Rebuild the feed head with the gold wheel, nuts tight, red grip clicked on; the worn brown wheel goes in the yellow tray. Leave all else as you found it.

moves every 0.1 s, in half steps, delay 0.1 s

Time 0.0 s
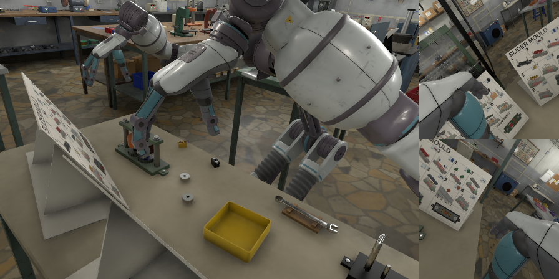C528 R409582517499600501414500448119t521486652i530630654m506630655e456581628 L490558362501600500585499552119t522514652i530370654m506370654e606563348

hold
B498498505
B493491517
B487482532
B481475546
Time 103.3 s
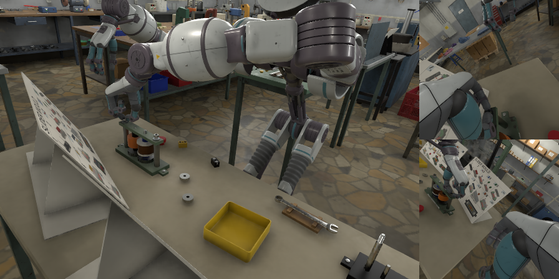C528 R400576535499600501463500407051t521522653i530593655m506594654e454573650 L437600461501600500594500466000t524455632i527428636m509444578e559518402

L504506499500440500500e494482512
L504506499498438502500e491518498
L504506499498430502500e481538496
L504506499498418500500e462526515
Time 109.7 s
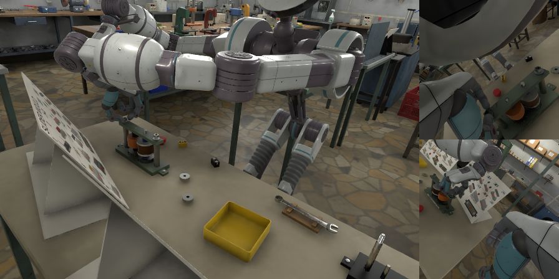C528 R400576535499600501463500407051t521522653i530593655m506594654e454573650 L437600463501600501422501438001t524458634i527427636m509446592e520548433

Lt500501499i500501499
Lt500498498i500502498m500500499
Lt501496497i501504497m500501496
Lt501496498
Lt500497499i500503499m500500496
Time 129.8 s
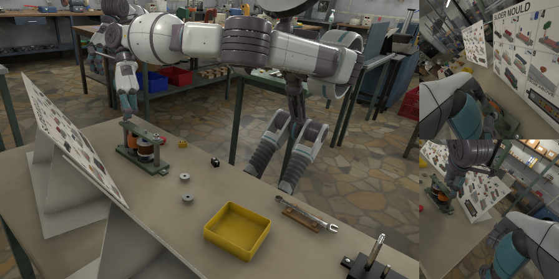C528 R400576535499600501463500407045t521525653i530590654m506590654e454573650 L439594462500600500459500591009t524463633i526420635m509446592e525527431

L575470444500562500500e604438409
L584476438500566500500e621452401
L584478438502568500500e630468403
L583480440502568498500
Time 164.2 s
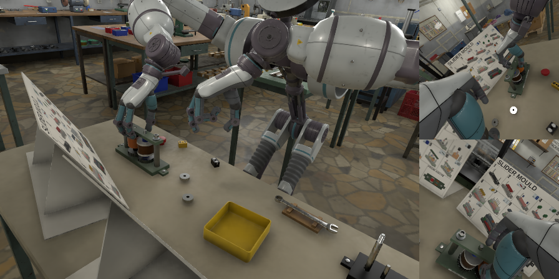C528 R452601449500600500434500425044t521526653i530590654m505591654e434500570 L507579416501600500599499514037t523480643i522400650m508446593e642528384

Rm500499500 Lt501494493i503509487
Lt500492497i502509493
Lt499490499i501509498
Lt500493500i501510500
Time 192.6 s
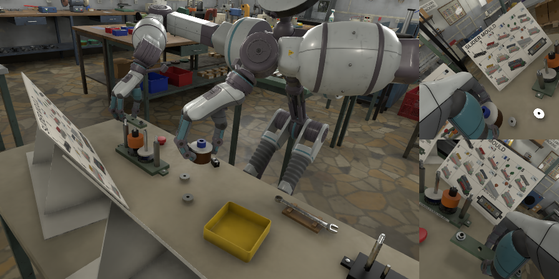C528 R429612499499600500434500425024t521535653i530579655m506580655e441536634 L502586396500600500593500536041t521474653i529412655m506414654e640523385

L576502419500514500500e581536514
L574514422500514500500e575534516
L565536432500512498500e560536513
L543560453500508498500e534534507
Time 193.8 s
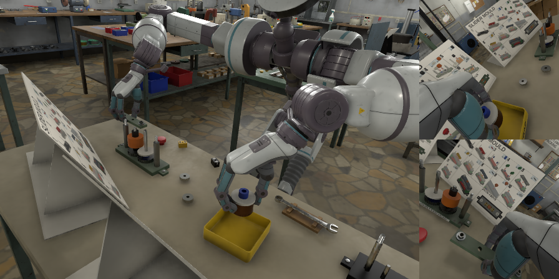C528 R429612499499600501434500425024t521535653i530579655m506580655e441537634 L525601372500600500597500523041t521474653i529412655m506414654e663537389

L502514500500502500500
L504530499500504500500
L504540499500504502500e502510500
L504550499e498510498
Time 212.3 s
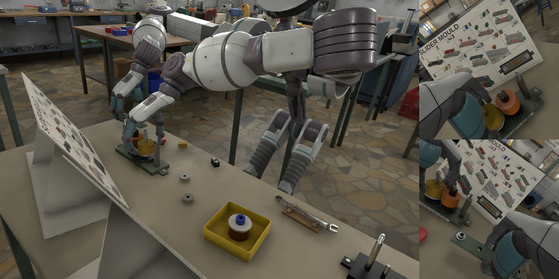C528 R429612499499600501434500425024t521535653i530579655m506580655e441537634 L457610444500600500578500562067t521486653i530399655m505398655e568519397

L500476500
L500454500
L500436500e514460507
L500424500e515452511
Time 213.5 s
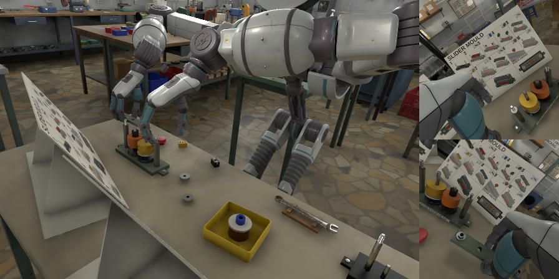C528 R429612499499600500434500425024t521535653i530579655m506580655e441537634 L477589422500600500586500550067t521486653i530399655m505398655e600512388

L578500419502514498500e617528484
L577500417500516500500e613530491
L578500419500516500500e610528498
L578500419502514500500e605530503
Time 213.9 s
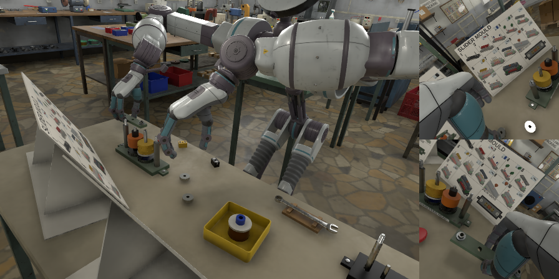C528 R429612499499600500434500425024t521535653i530579655m506580655e441537634 L494589405500600500592500540067t521486653i530399655m505398655e625518384

L576500419502514500500e598534506
L576500419500514500500e591534510
L576502419500516498500e587532513
L576506419500516498500e579534515
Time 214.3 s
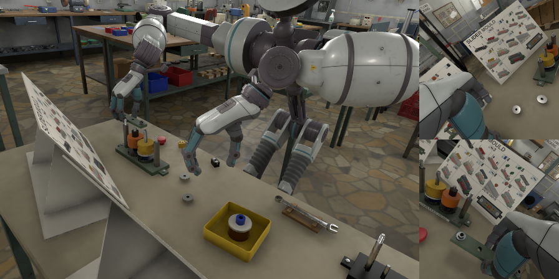C528 R429612499499600500434500425024t521535653i530579655m506580655e441537634 L512590386500600500596500528067t521486653i530399655m505398655e651527387

L573516422502514500500e569536515
L558540440502510500500e552536511
L540560458500508498500e530528505
L518556480
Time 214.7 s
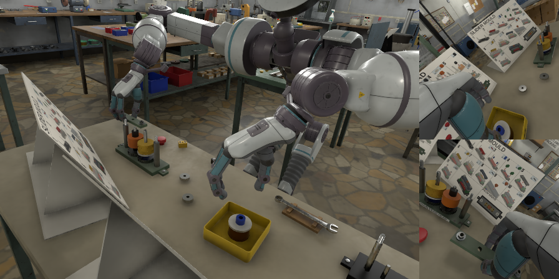C528 R429612499499600500434500425024t521535653i530579655m506580655e441537634 L524595374500600501598500521067t521486653i530399655m505398655e662533389

L505538493
L500516502
Rt503524492m500492497 L500504502
hold
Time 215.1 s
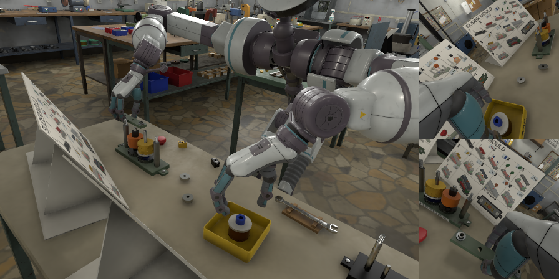C528 R429612499499600501434500425024t521535653i530579655m506580655e441537634 L526602372501600501598499519067t521486653i530399655m505398655e663536389

hold
L500510500t500497500i500502500m501502500
L500522500i500501500m501501500
L500536500500500502500t500492500i500505500m500503500
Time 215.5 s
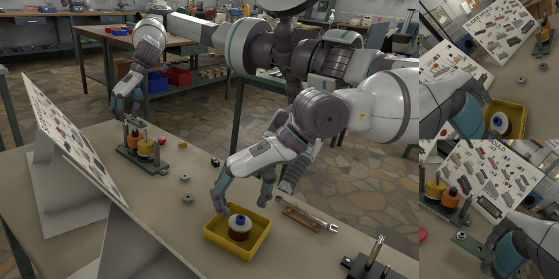C528 R429612499499600501434500425024t522535653i530579655m506580655e441537634 L526605372501600501598499520064t521484653i530400655m506399655e663537389

L500542498t500498500i500502500
L502542500t500494499i500504499m500503499
L500536500t500502500i500499500m500501500
L500530500e498504498
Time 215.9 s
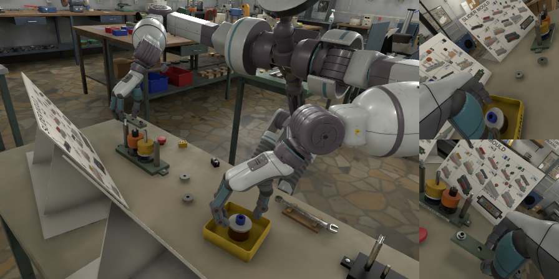C528 R429612499499600501434500425024t522535653i530579655m506580655e441537634 L526612372500600501598500519055t521479653i530404654m506402654e663539388

L500524500i500498500e498502498
Le500498500
hold
L502500502
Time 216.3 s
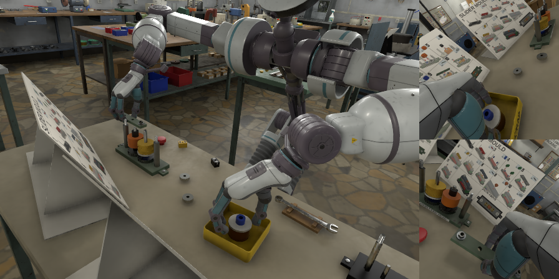C528 R429612499499600501434500425024t522535653i530579655m506580655e441537634 L525616372500600501598500520060t521482653i530402654m506402655e662540388

hold
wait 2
Lt500496500i500503500m500504500
L500500500t500495500i500505500m500505500
Lt500495500m500505500
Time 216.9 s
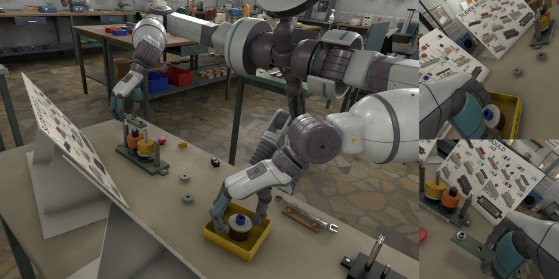C528 R429612499499600501434500425024t522535653i530579655m506580655e441537634 L526616372500600501598500520056t521480653i530403654m506404655e662540388

Lt500496500i500505500m500505500
Rt501523493m501492497 Lt500496500i500505500m500505500
Lt500501500i500499500m500505500
Li500499500m500505500
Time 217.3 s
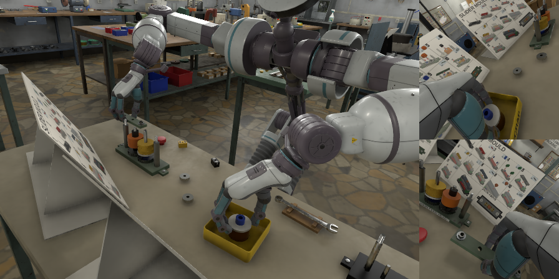C528 R429612499499600501434500425024t522535653i530579655m506580655e441537634 L525616372500600501598500520048t521477653i530408655m506410655e662540388

Lt500496500i500503500m500500499
Lt501491499i500506499m500500499
Lt501489498i500506499m500501499
hold
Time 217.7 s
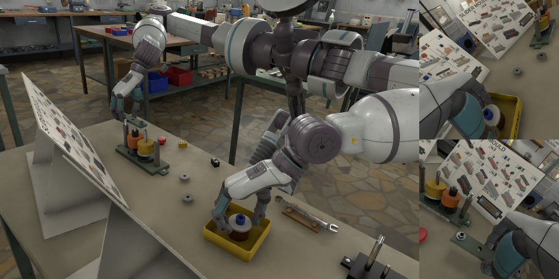C528 R429612499499600501434500425024t522535653i530579655m506580655e441537634 L526616372500600501598500520047t522476653i530408654m506410654e662540388

Lt500491499i500506500m500503500
L500494500t500492499i500507499
L500486500
L500472500
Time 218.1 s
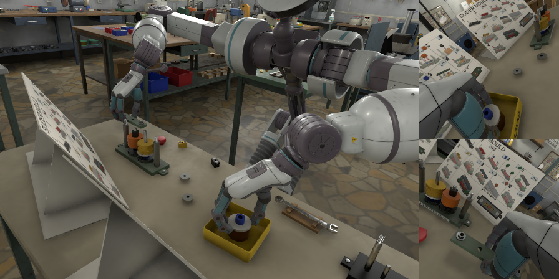C528 R429612499499600501434500425024t522535653i530579655m506580655e441537634 L525616372500600501598500520046t521476653i530408655m506410655e662540388

L500456500
L500438500
L500422500500498500500e505478505
L492414508e499466504
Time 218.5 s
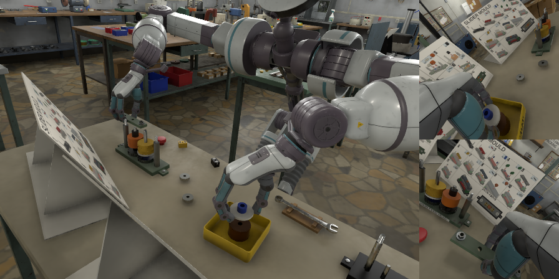C528 R429612499499600501434500425024t521535653i530579655m506580655e441537634 L525603372500600501598500520046t521476653i530409655m506411655e663537389

L479418523500496500500
L464438541502492500500
L449458555500490500500
L440480563500488498500e442468487
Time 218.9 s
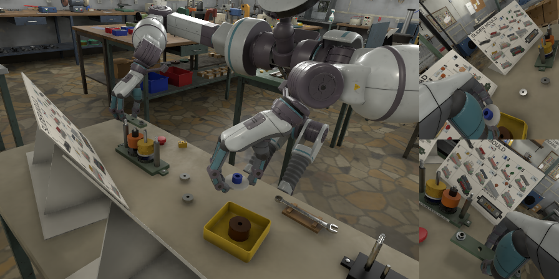C528 R429612499499600501434500425024t521535653i530579655m506580655e441537634 L518589380499600501597500525046t521476653i530409655m506411655e658530388

L437494566500488498500e431464487
L437500566500488500500e430466489
L437500568500488502500e430470491
L437498568500488502500e424472493
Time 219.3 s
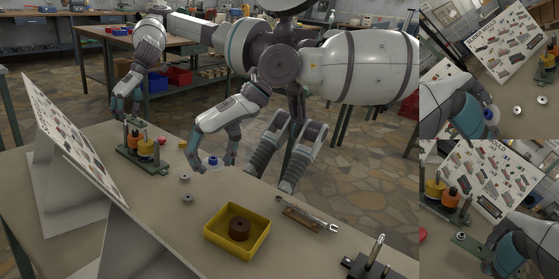C528 R429612499499600501434500425024t521535653i530579655m506580655e441537634 L505589394500600501594499534046t521476653i530409655m506411655e643523385

L438498570498488500500e417474494
L437500568498488500500e415476497
L437500568500488500500e412474502
L437498568500488500500e409470506
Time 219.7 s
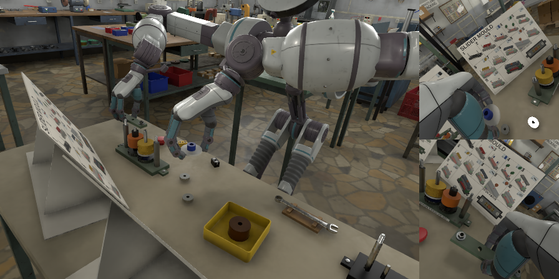C528 R429612499499600501434500425024t521535653i530579655m506580655e441537634 L491588408500600501591499542046t521476653i530409655m506411655e624517385

L439498567500488500500e410476508
L439498567500488502500e407480513
L437500568500488502500e404480518
L437500568498488500500e402478522
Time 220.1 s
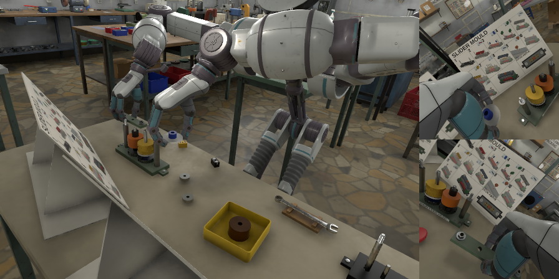C528 R429612499499600501434500425024t521535653i530579655m506580655e441537634 L478588422500600501586499551046t521476653i530409655m506411655e604512388

L437500568498488500500e403480526
L439500567500488500500e404484530
L441502565500488500500e409486533
L448508559500490500500e417490533
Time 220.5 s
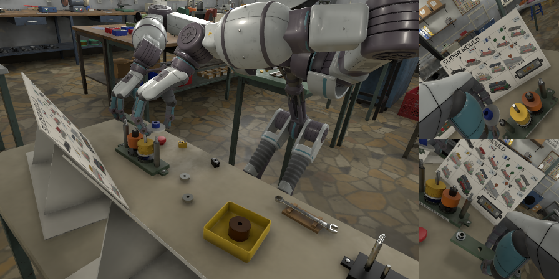C528 R429612499499600501434500425024t521535653i530579655m506580655e441537633 L466588434501600501582499558046t521476653i530409655m506411655e588509392

L454516549500490502500
L469522534
L486526518
L497518505
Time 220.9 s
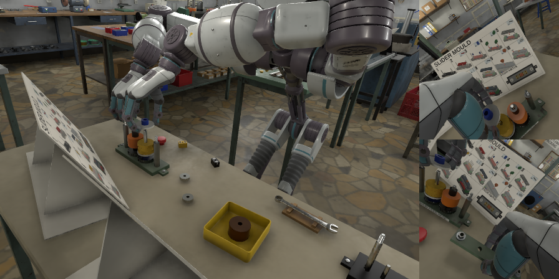C528 R429612500499600501434500425024t521535653i530579655m506580655e441537634 L457592444500600501578499562046t521476653i530409655m506411655e573509398

L502508502500500500500
hold
hold
L500500500
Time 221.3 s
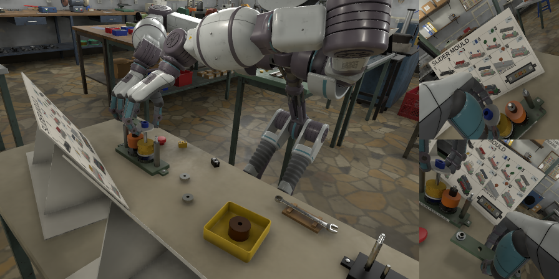C528 R429612499499600501434500425024t521535653i530579655m506580655e441537634 L457594444500600501578499562046t521476653i530409655m506411655e572510398

hold
hold
L500500500
L500500500
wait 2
L500504502
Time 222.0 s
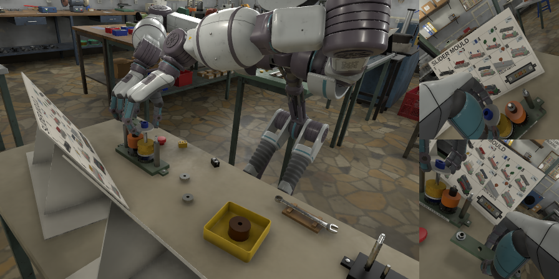C528 R429612499499600501434500425024t521535653i530579655m506580655e441537634 L457594444500600501578499562046t521476653i530409655m506411655e572511398

L501508504
Rt503524493 L503512503
L502512502
L500514500
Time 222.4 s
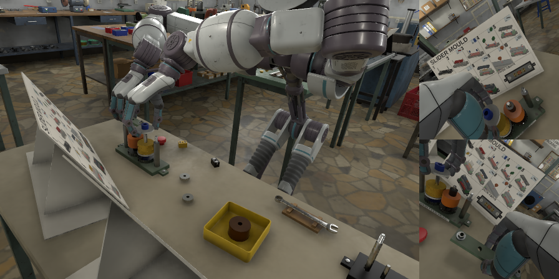C528 R429612499499600501434500425024t522535653i530579655m506580655e441537634 L457596444500600501578499562046t521476653i530409655m506411655e571512398

L500512500t502492499i499506499m501503499e495500503
L500508500
hold
hold
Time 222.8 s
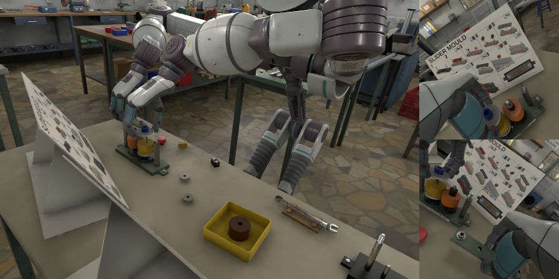C528 R429612499499600501434500425024t522535653i530579655m506580655e441537634 L457598444500600501578499562046t522477653i529409655m506411655e570512398

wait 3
L500498502
L501498504
hold
hold
L500506502
L500512502
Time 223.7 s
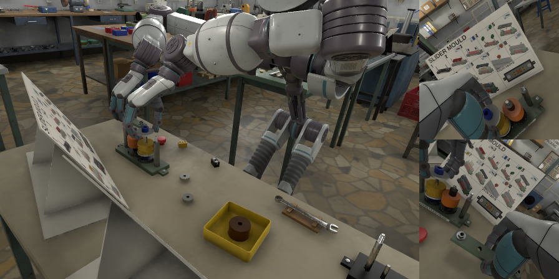C528 R429612499499600501434500425024t522535653i530579655m506580655e441537634 L457598444500600501578499562047t521476653i529408655m506411655e570512398

L500522502
L500526502
L500526502
L500522502
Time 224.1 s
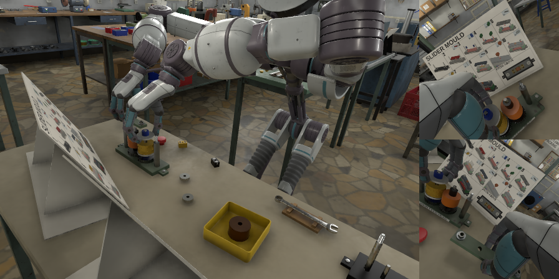C528 R429612499499600501434500425024t522535653i530579655m506580655e441537634 L457602444500600501578499562047t521476653i529408655m506411655e570514397

L500516502
L500512502e496502501
L500508502
hold
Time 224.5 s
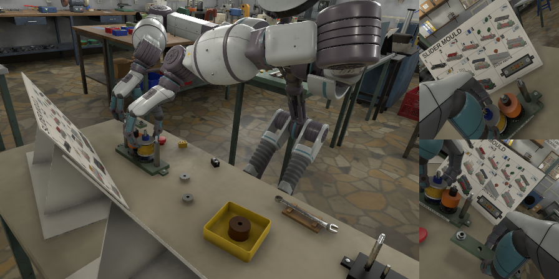C528 R429612499499600501434500425024t522535653i530579655m506580655e441537634 L457606444500600501578499562047t521476653i529408655m506411655e569516397

hold
hold
Lt500496500i500503500m500502500
Lt500499500i500500501m500501500
Lt500501500i500499500m500499500
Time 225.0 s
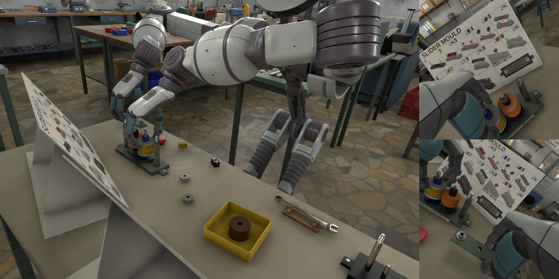C528 R429612499499600501434500425024t522535653i530579655m506580655e441537634 L457606444500600501578499562047t521477653i529408655m506410655e569516397

hold
Lt501501500i500499500m500499500
Lt501501500i500499500m500499500
Lt501505500i500495500m500495500
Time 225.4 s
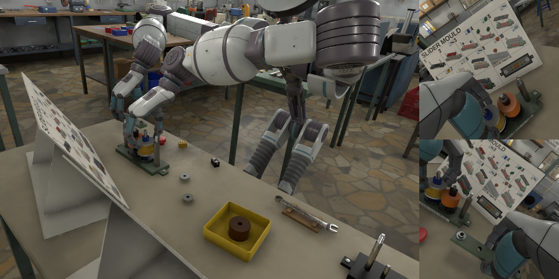C528 R429612499499600501434500425024t522535653i530579655m506580655e441537634 L457606445500600501578499562051t521478653i529406655m506408655e568516397

Lt500507500i500493499m500489499
Lt500505500i500495500m500491500
Rt501524493i499486496 Lm500496500
hold
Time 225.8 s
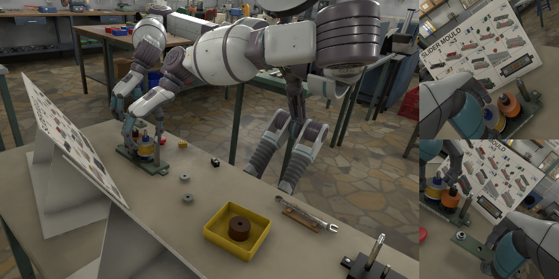C528 R429612499499600501434500425024t522535653i530579655m506580655e441537634 L457606445500600501578499562064t521484653i529400655m506399655e568516397

hold
L500494500
L500486500
L500470500
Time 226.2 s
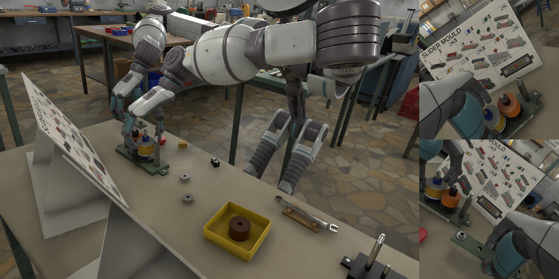C528 R429612499499600501434500425024t522535653i529580655m506580655e441537634 L457605445500600501578499562064t521484653i529400655m506399655e569516397

L500452500e510472506
L504436499e518462506
L508428498498502500500e524460505
R504490499 L527440486498508500500e547470491
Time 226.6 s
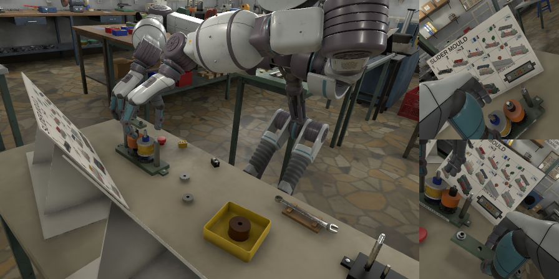C528 R429612499499600501434500425024t522535653i529580655m506580655e441537634 L458593444500600501579500562064t521484653i529400655m506399655e572509398

R505480497 L558456468500516500500e584484473
R510462491 L582472453502524500500e613504458
R515438486 L592480446502528500500e628510459
R520418479 L594484446500528500500
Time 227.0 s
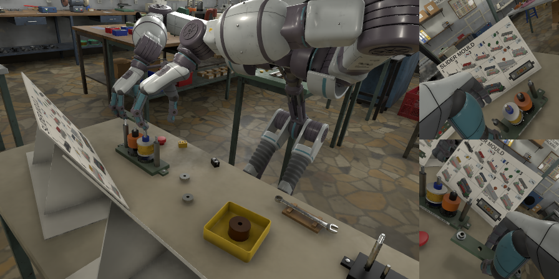C528 R431605498499600500434499425024t522535653i529580655m506580655e441535633 L473586436500600500587500548064t521484653i529400655m506399655e594508391

R522408472 L593482448500526498500
R527414457 L593482450500526498500e632524478
R532434435 L593484448502528498500e632526486
R536458416 L589488449502526500500e626528494
